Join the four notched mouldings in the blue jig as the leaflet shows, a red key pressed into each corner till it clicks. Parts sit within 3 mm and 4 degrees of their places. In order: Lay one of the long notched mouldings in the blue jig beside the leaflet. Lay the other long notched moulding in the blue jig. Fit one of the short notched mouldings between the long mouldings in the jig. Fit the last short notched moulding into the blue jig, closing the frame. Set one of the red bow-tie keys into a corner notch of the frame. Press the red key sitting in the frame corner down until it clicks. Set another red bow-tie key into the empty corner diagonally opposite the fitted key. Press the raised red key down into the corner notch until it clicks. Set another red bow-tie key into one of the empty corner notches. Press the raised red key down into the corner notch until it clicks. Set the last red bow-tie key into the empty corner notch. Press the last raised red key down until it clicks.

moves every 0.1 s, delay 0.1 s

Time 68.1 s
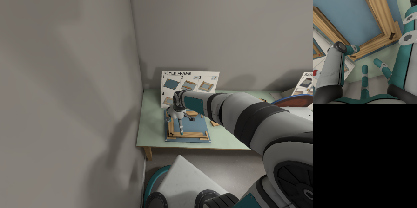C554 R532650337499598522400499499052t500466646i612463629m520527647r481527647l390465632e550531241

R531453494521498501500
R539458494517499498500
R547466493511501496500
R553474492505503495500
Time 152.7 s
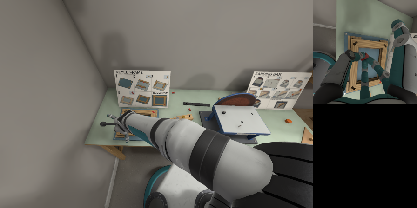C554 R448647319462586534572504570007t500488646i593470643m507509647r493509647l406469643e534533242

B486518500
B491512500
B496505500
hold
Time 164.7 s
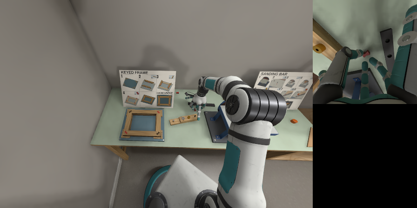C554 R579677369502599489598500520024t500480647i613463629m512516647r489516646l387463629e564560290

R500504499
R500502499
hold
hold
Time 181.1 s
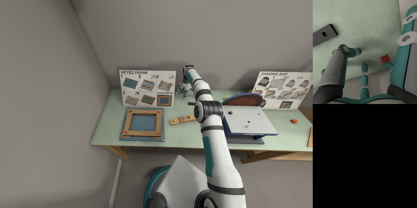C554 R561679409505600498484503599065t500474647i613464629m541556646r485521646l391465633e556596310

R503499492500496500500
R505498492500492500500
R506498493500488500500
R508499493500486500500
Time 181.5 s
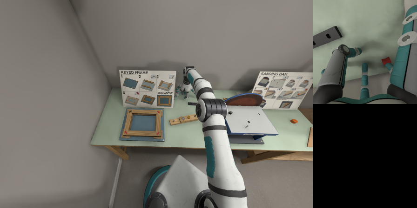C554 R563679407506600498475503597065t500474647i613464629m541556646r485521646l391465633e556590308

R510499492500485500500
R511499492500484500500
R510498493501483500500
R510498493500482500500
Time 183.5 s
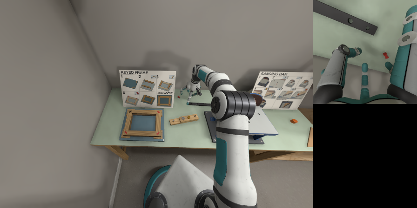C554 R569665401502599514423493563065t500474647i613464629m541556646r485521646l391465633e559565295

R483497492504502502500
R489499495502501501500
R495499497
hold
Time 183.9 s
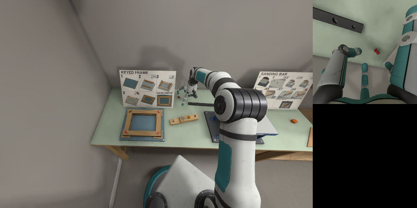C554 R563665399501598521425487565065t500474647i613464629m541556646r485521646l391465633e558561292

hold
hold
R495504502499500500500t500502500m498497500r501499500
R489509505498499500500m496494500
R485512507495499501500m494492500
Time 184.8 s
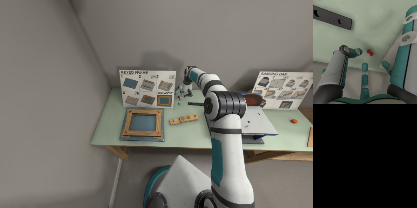C554 R554671403498600505423495564053t500476647i613464629m532544646r486520646l391465633e555580304

R489516502492498502500m493490500
R494514500m493491500
R498512499499500500500m493491500
R500506499m493491500
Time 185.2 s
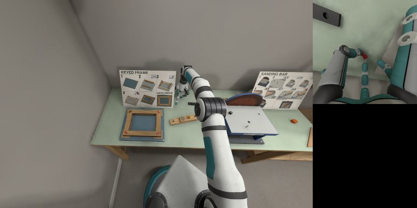C554 R550677404495600495422500562044t500476647i613464629m524533647r486520646l391465633e554590308

R501504498m493490500
Rm493490500
R500499499t500505498i499500501m499499499r502496499
Rt500501500i500499500m500499500r500499500
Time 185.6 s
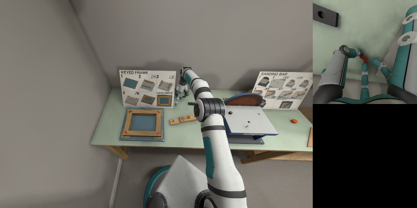C554 R550679404496600495422500563034t500476647i613464629m516522647r486520646l391465633e554591308

Rt500499500m499498500
Rl498499498
Rm498497500
Ri500501500
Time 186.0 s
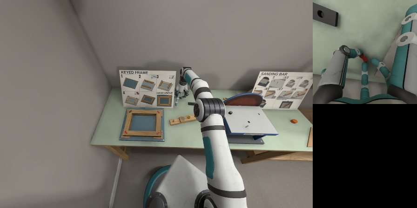C554 R550679404496600495422500563032t500476646i613463629m515521647r486519646l392465633e554591308

Rl496499496
Rt500501500m499499500r501500500
R501499498t500504500m497496500r503497500
R502498498t500504500m497496500l496499496
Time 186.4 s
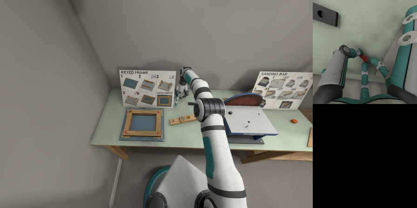C554 R550679404496600495422500563029t500477646i613464629m514519647r487518646l391465633e554591308

R502498499t500504500m497496500r502496500
Rt500504500m497496500r502496500
Rt500504500m497496500r503496500
Rt500501500m499499500r501500500
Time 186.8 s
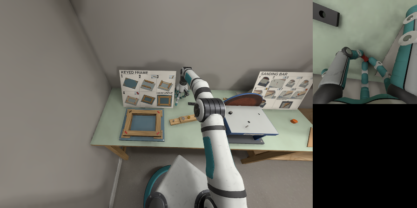C554 R551679405496600495422500563021t500481647i613464629m511515648r489515647l391465633e554591308

R501498498t500503498i498500502m498497498r502498498l497499497
R504491496t500506497i494502505m497495497r503496497l501500500
R507480494l503501502
R511471488502500500500i494502505m496495497r503495498l503501503
R514468482503500500500i494502505l501501501
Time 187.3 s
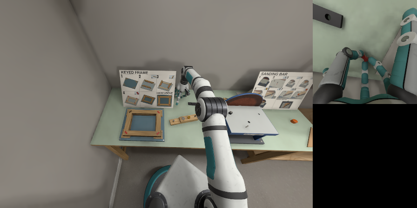C554 R553674403496600495422500563020t500482647i607465634m511514647r489515646l396466637e555584305

R512470477506500499500i494502505l501500500
R507475474508500499500t500506497i494502504
R504477472510500499500i494502504l503501502
R501480469511501499500l505502503
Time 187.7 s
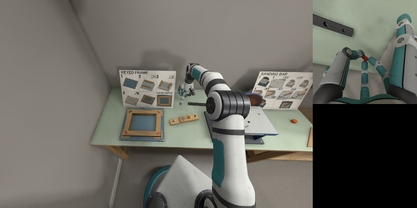C554 R557663394496600505422494562020t500482647i600468639m510514647r489514647l398467638e556562292

R497482465513503499500i495501503l506502504
R493484462515504499500
R490484458515506500500l504501502
R486484452515511503500
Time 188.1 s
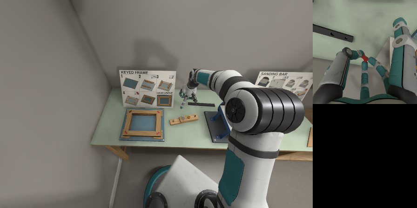C554 R555655380499597526425482563020t500482647i595469642m510514647r489514647l404469642e554543271

R480483448513516506500
R472483448508520510500
R463485452503521513500
R454488461499522515500
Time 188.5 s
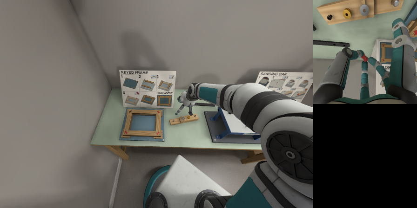C554 R545648360497591542445463575020t500482647i595469642m510514647r489514647l406469643e552532248

R448491471497523517500
R444494482495524518500
R442496489495524518500
R441497496494524517500
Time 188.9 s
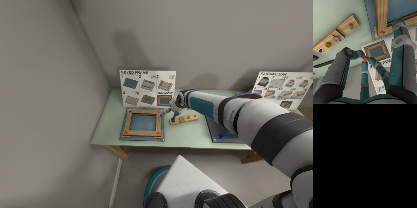C554 R522645349490590541485457589020t500482647i595469642m510514647r489514647l406469643e549531242

R441498500494524516500
R440500504493524516500
R439501506492524515500
R439502507488524513500
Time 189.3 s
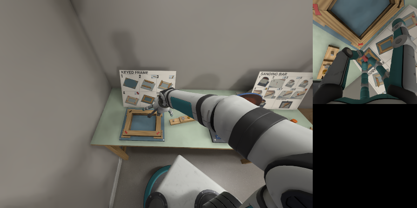C554 R497644350484591538527467590020t500482647i595469642m510514647r489514647l406469643e542533249

R438504508485523509500
R438507510482522504500
R441512512482520500500
R448518514484518497500
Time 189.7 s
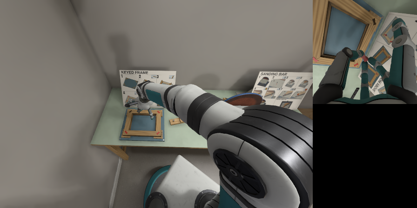C554 R470647353486596522559490580020t500482647i595469642m510514647r489514647l406469643e527543265

R455522514487515496500
R465527514490509496500
R474532514494503497500
R483531510
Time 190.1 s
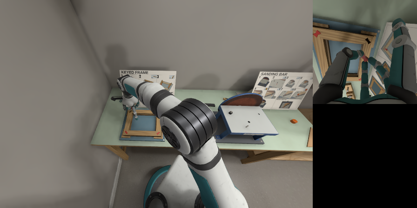C554 R453658359495600506573499569020t500482647i595469642m510514647r489514647l406469643e513562279

R490526506500500500500
R496517502
R499511500
R500505500
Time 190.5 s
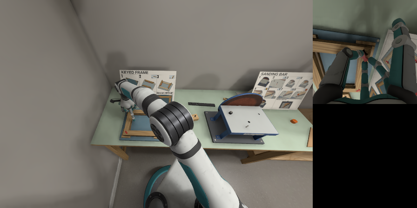C554 R449668362496600505573499569020t500482647i595469642m510514647r489514647l406469643e510568283

R500502500
hold
R501500499
Ri499501500m497496498r504495497
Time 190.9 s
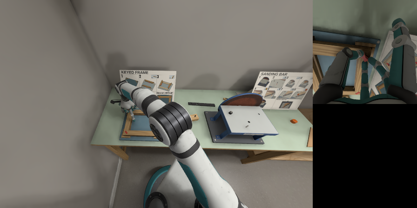C554 R449670362496600505573499569020t500482647i595469642m510514647r489514647l406469643e509569283

hold
hold
hold
hold
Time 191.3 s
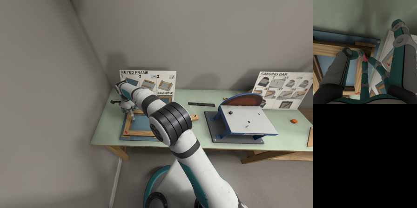C554 R449670362496600505573499569020t500482647i594470643m510514647r489514647l406469643e509569283

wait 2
R501500500500497499500
R501502500500494499500
R501503499500495499500
R501502499
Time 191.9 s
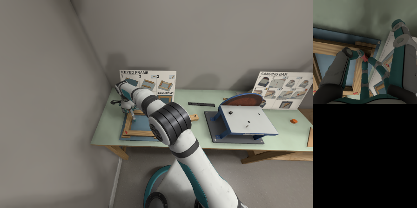C554 R449671362497600505568499573020t500482647i594470643m510514647r489514647l406469643e509570283

R501502499
R501502499
R501502499
hold
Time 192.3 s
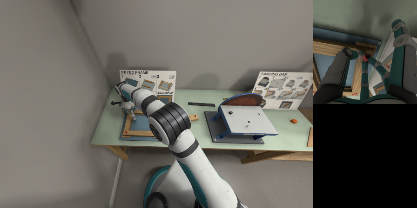C554 R449672362497600505568498573019t500482647i594470643m510514647r489514647l406469643e509570284

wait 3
R500500499t500503499m499498499r502498499
Rt500499500m500499500r500499500
R501499499m500501500r500501500
Rm500501500r500501500
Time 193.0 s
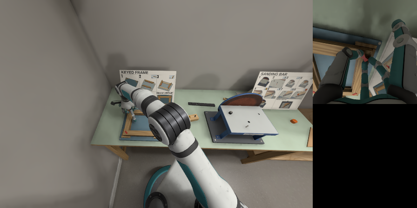C554 R449671362497600505568498573021t500480647i594470643m511514647r489514647l406469643e509570284

Rt500499500m501501500r499501500
Rm501501500r499502500
Rt500496500m502503500r497504500
Rt500495500r497504500
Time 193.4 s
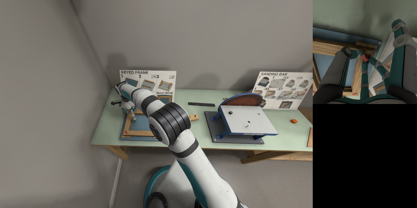C554 R449671362497600505568498573025t500479647i594470643m512516647r488516647l406469643e509570283

hold
Rt500497500r499501500
hold
Rt500500499
Rt500499500i505498497m502503499r499502500l495498497
R502496501501500497500i511496493r498503500l488496493
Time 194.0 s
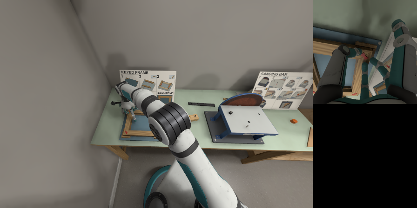C554 R449671362497600505568498573032t500475646i595470642m513518647r486519646l405469642e509570283

R504492504503500493500i512496492l487496491
R507493508504500491500i510497493r499501500l489497492
R509497509504500492500i508497494l493498494
R507500506i506498495l493498493
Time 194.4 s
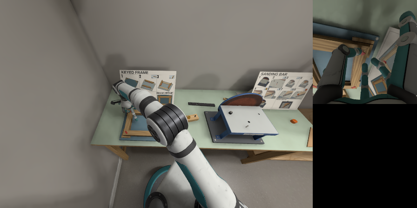C554 R452670365508599509568488573036t500474646i608465633m515521646r484521646l392465634e507572284

R504501502501500498500i504498496l496499496
R502504500l497499497
R501507499l498499498
R501508499i501500499
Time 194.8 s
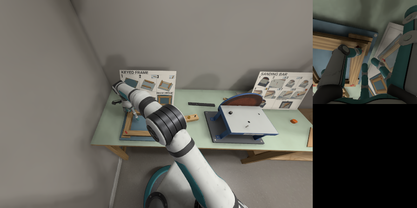C554 R452671366509599510567486573035t500475645i612463630m515521647r484521646l390464632e507573284

R501510500l496499496
R502512500t500497502
R503512501t500495503
R503511501t500494504
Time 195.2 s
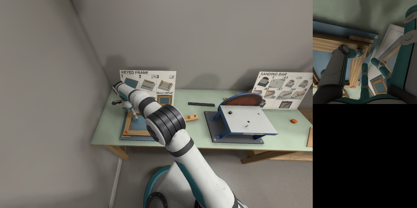C553 R452672367509599510567487573033t500478644i612463629m515521647r484521646l390464632e506574286

Rt500493505
Rt500492505
Rt500491505
R504508501t500487505m501502500r499502500
R505494499502501500500t500482506m503505500r497505500
R507477496503500502500t500477505m505507500r495507500
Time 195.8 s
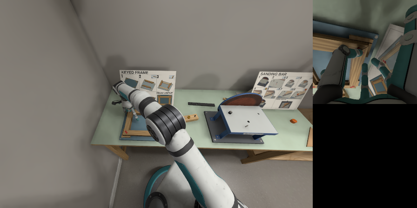C554 R453670366508599510568487572039t500473646i612463629m516523646r483523646l390464631e507573284

R509463490507499507500t500475502m507509500r494508500
R511458486511499511500t500491498m507509500r493509500
R513462482512499513500m507510500r493510500
R514467480512499514500t500500498m506509500r494509500
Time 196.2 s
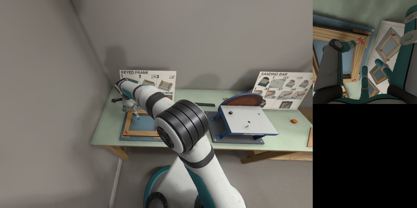C554 R456655361494597523568487572070t500453648i612463629m524533647r476533646l389464631e517553272

R517469477512499514500
R520468473511499514500
R523469470509499512500m501501500
R524471469507499509500
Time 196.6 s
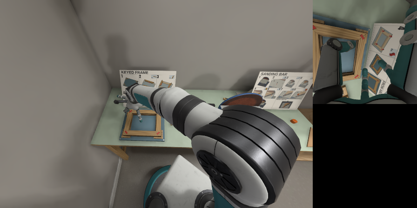C554 R463642351475589539570489571080t500452647i612463629m528539647r472539646l389464631e533537254

R520477473504499505500
R515483479502500502500
R509491488
hold
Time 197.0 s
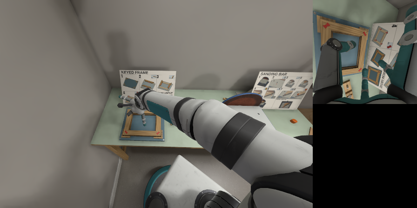C554 R470634342470585543570489571080t500452647i612463629m528539647r472539646l389464631e541532243

R501500499
hold
hold
hold
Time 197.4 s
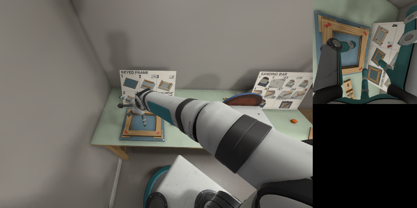C554 R470634342470586542570489571080t500452647i612463629m528539647r472539646l389464631e541532242

hold
hold
hold
hold
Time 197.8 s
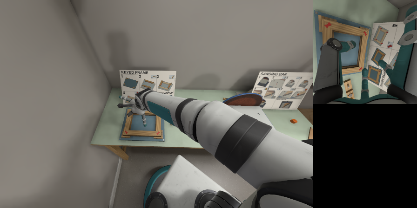C554 R470634342470586542570489571080t500452647i612463629m528539647r472539646l389464631e541532242

hold
hold
hold
hold
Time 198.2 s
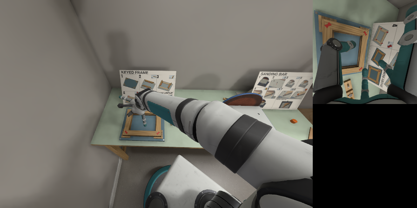C554 R470634342470586542570489571080t500452647i612463629m528539647r472539646l389464631e541532242

done
